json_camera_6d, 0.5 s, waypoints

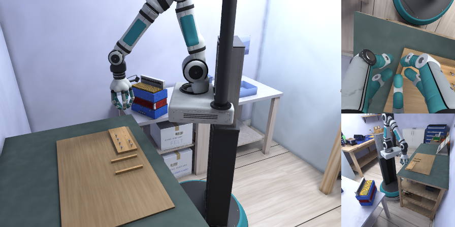R -241 -40 1307, 4 90 44, -26 43 -86, 27, tips 0 -27 147, 19 -6 147, 12 16 147, -11 15 147, -18 -6 146. Base. Camera 1510, -1 -90 -44
{"arm": {"position": [-0.241, -0.040, 1.307], "rotation": [0.965, 0.079, -0.249, -0.259, 0.432, -0.864], "gripper": 0.027, "thumb": [0.000, -0.027, 0.147], "index": [0.019, -0.006, 0.147], "middle": [0.012, 0.016, 0.147], "ring": [-0.011, 0.015, 0.147], "little": [-0.018, -0.006, 0.146]}, "base": [0.000, 0.000, 0.000]}

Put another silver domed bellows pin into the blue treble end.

{"arm": {"position": [-0.261, 0.065, 1.201], "rotation": [1.000, -0.006, -0.011, -0.007, 0.442, -0.897], "gripper": 0.016, "thumb": [0.000, -0.018, 0.146], "index": [0.014, -0.005, 0.146], "middle": [0.008, 0.012, 0.146], "ring": [-0.009, 0.011, 0.146], "little": [-0.014, -0.005, 0.146]}, "base": [0.000, 0.000, 0.000]}
